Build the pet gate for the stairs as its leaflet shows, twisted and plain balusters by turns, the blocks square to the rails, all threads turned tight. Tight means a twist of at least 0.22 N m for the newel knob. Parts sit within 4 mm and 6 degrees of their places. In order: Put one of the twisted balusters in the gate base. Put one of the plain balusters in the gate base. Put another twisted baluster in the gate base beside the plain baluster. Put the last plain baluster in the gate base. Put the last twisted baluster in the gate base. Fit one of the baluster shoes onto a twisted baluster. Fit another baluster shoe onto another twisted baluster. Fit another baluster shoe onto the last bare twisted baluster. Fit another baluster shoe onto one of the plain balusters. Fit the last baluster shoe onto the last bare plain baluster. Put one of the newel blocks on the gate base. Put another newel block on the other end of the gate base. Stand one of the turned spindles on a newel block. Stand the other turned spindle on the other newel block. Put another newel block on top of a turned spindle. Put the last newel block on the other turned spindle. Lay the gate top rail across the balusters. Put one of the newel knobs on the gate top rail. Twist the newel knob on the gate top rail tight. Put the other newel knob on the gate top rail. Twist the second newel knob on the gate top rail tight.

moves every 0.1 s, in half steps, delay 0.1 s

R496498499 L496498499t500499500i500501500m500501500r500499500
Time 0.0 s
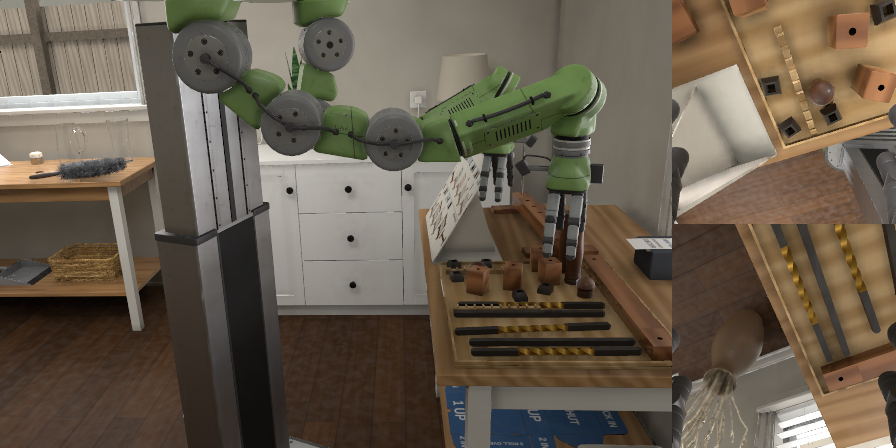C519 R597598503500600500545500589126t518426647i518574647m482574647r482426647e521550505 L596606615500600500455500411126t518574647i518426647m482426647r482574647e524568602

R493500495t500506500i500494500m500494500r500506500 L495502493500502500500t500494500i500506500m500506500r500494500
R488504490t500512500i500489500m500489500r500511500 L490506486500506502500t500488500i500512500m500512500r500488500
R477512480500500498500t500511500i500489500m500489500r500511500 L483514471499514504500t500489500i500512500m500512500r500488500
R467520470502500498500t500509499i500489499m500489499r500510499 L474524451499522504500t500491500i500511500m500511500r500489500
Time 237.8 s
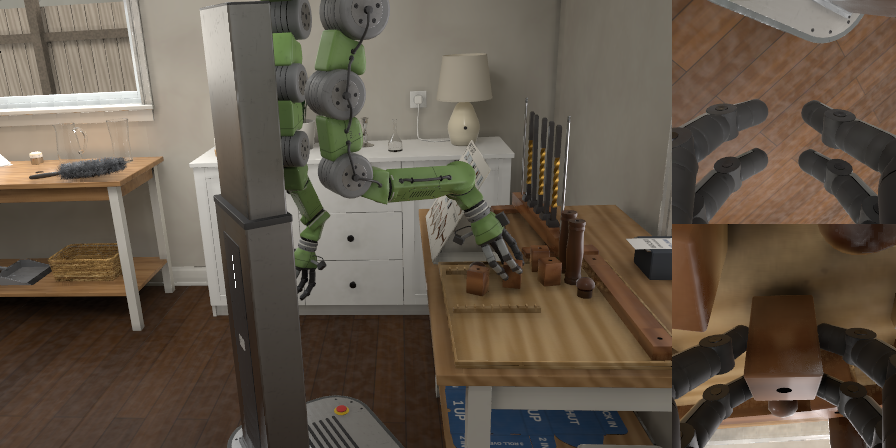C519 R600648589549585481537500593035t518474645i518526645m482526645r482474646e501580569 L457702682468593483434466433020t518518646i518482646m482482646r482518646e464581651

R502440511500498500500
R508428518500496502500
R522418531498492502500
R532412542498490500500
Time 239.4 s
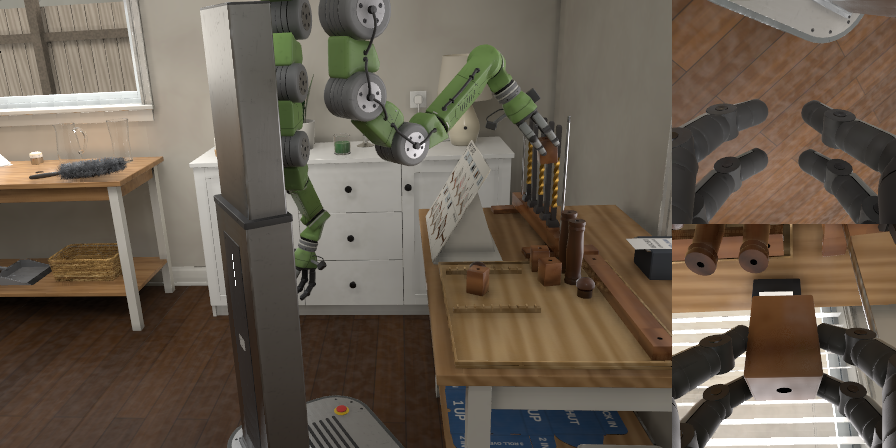C519 R628578622560580493512500599035t518474645i518526645m482526645r482474646e534569589 L457702682468593483434466433020t518518646i518482646m482482646r482518646e464581651

R537404539504492501500
R538406541504492501500
R543412546502492502500
R546422551499492506500
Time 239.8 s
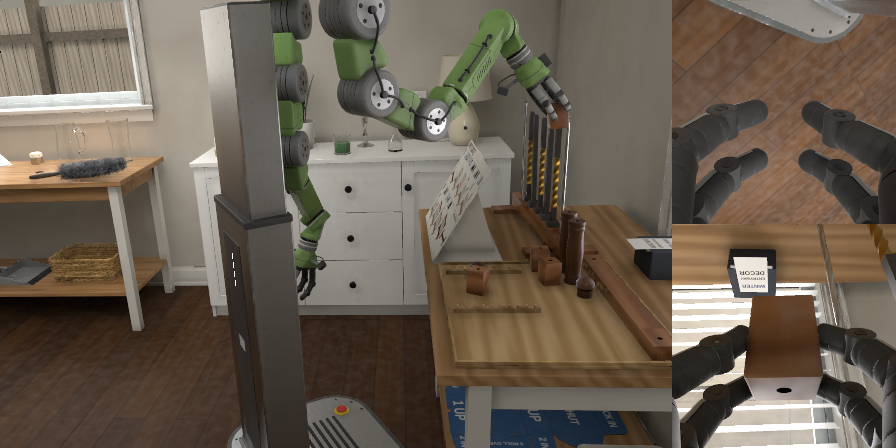C519 R637558631560580498506498600035t518474645i518526645m482526645r482474646e547558598 L457702682468593483434466433020t518518646i518482646m482482646r482518646e464581651

R546448551498494508500
R541476548498496508500
R530502533498500508500
R517516518
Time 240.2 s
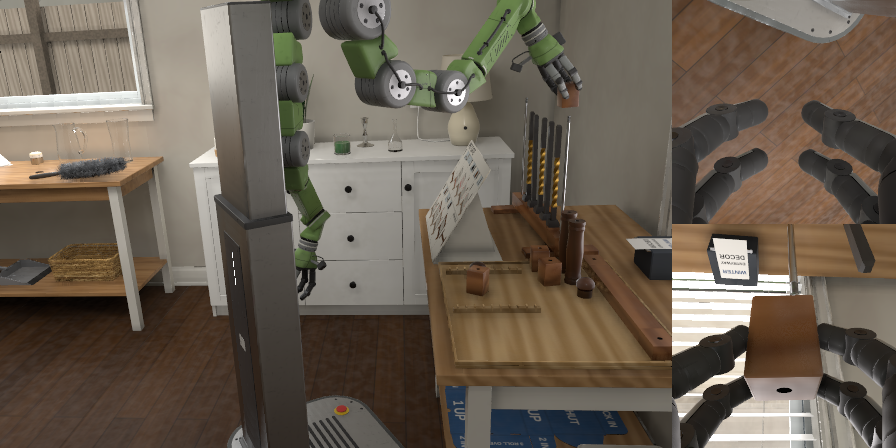C519 R647550642555584498503500600035t518474645i518526645m482526645r482474646e560543607 L457703683468593483434466433020t518518646i518482646m482482646r482518646e464581651

R505520505502500502500
R498514500
hold
hold
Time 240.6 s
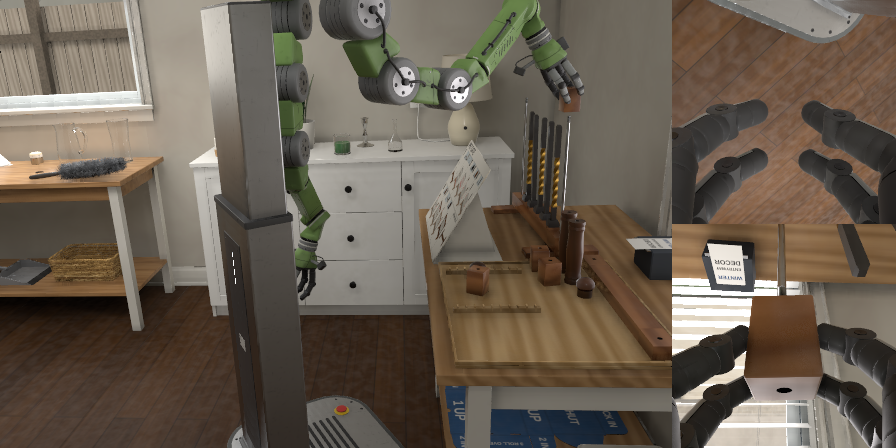C519 R648553644553585498503500600035t518474645i518526645m482526645r482474646e562542609 L457702682469593483434466433020t518518646i518482646m482482646r482518646e464581650

hold
hold
R498500500
R498504498
R497508497500500498500
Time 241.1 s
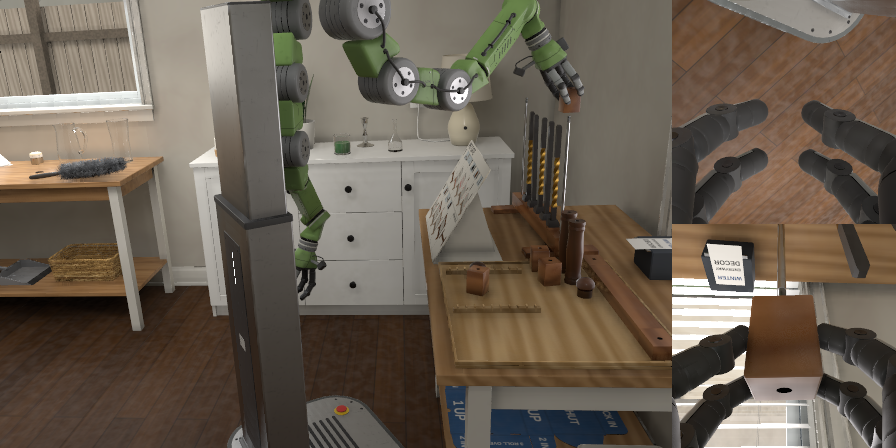C519 R648554644553585498503500600035t518474645i518526645m482526645r482474646e561542608 L457702683468593483434466433020t518518646i518482646m482482646r482518646e464581651

R497512497
R497518497
R498528498
R498544498
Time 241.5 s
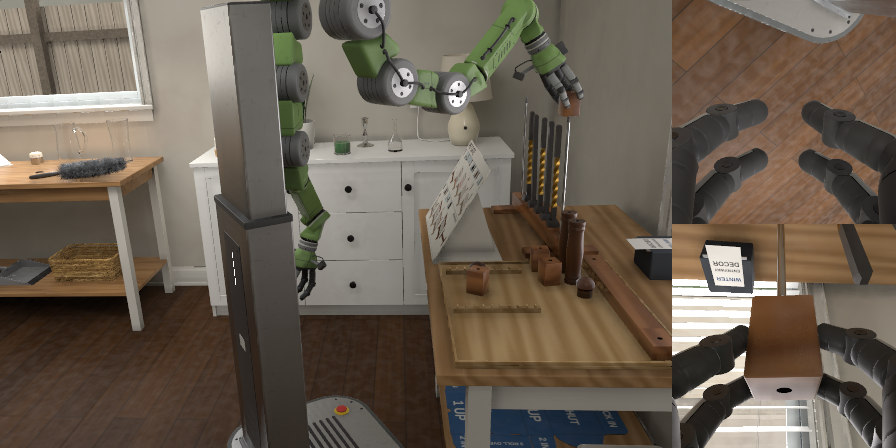C519 R648556644553584499503500600035t518474645i518526645m482526645r482474646e560545608 L457702682469593483434466433020t518518646i518482646m482482646r482518646e464581651

R498558500
R498574500
R496584499
R497592497
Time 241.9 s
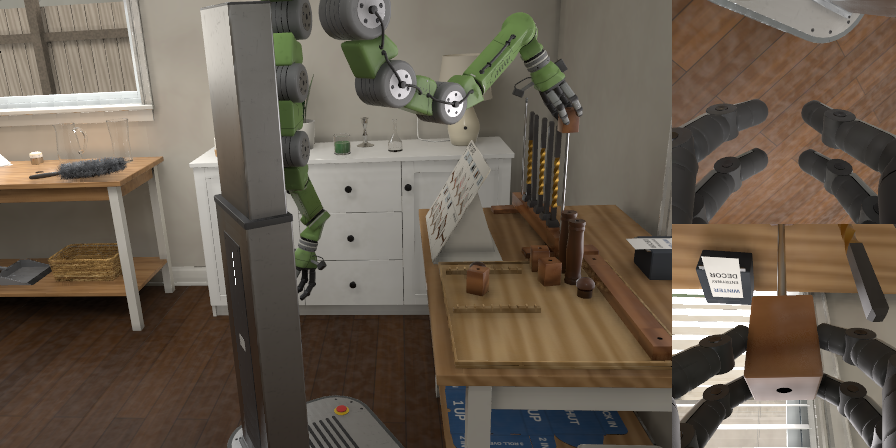C519 R648569644553585498503500600035t518474645i518525645m482526645r482474646e558551606 L457702682468593483434466433020t518518646i518482646m482482646r482518646e464581651

R496592499
R496594499
R496592499
R496594499
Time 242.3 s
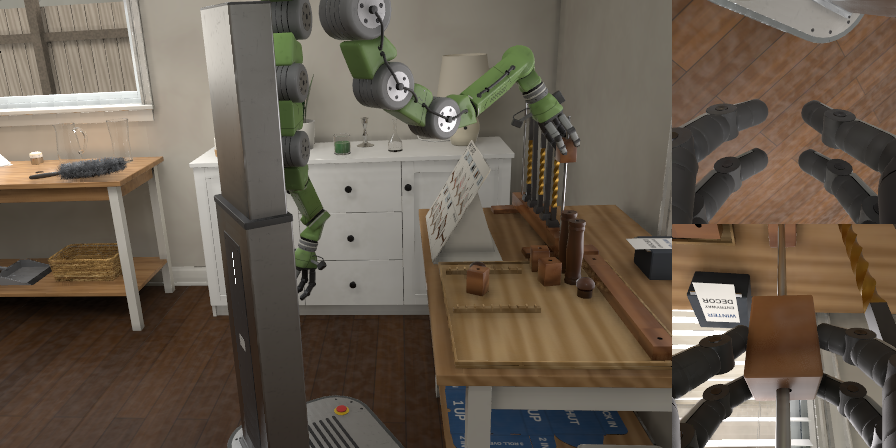C519 R648589644553585498503500600035t518474645i518526645m482526645r482474646e554558603 L457702682468593483434466433020t518518646i518482646m482482646r482518646e464581651

R496592499
R496592499
R498592498
R498592500
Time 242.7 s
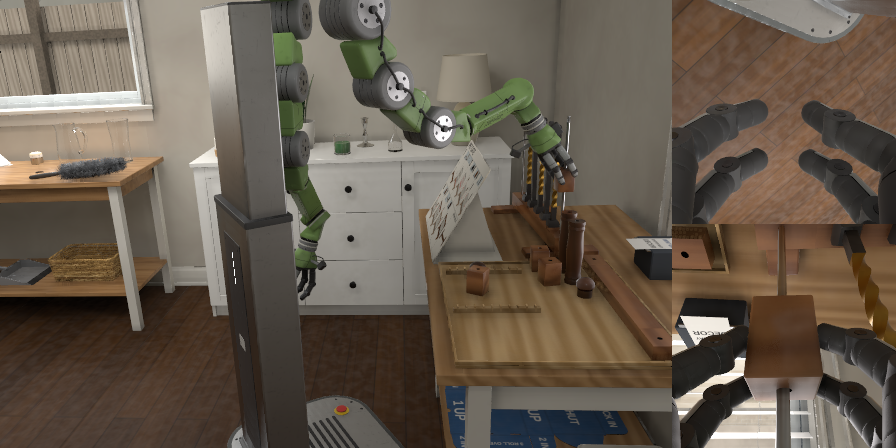C519 R648609644553585498503500600035t518474645i518525645m482526645r482474646e551563602 L457702682469593483434466433020t518518646i518482646m482482646r482518646e464581651

R496590499
R496582499
R497574497
R496556499
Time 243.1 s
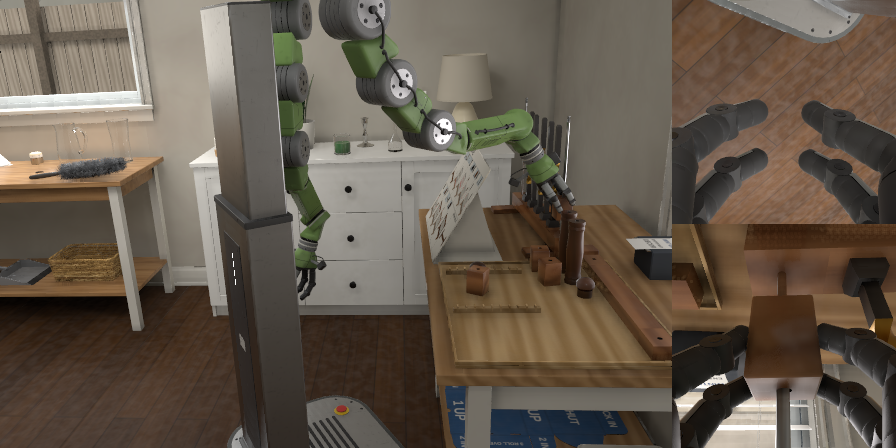C519 R648628644553585498503500600035t518474645i518526645m482526645r482474646e551564602 L457702682469593483434466433020t518518646i518482646m482482646r482518646e464581651

R496536499
R496518499
R497508497
hold
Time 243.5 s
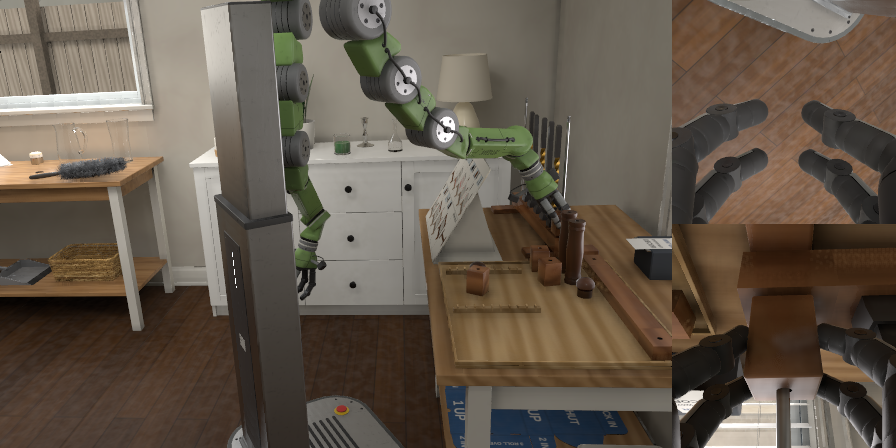C519 R648637644554584498503500600035t518474645i518525645m482526645r482474646e553563603 L457702682468593483434466433020t518518646i518482646m482482646r482518646e464581651

R496500499
hold
hold
R498498500
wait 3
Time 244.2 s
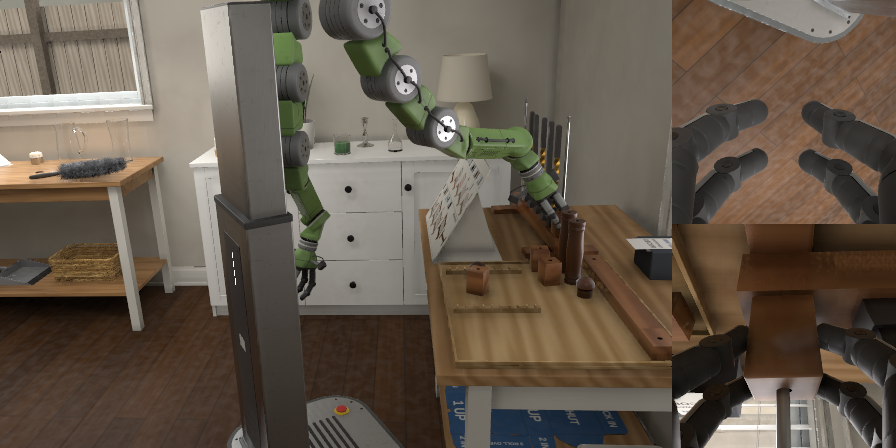C519 R648638644553585498503500600035t518474645i518525645m482526645r482474646e553563603 L457702682468593483434466433020t518518646i518482646m482482646r482518646e464581651

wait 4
Rt500528488i500460481m500461482r500540481
Rt500514496i500479494m500480494r500521494
Rt500499500i500499500m500499500r500501500
Ri500501500m500501500r500499500
Rt500499500i500501500m500501500r500499500
Rt500499500i500501500m500501500r500499500
Rt500498500i500503500m500503500r500498500
Rt500492500i500508500m500508500r500492500
hold
hold
